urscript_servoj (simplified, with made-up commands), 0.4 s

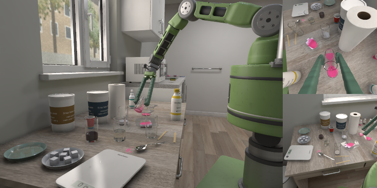R joints 7 65 77 38 52 -132, 718 74 869, -4 50 -87, 99 11 2, 57. Torso joints 94. Camera 0 939 1084, 63 -76 -14, -77 -64 1
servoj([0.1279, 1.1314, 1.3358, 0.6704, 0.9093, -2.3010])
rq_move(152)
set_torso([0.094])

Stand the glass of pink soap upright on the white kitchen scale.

servoj([-0.0065, 0.9103, 1.6116, 0.6399, 0.6933, -2.3840])
rq_move(167)
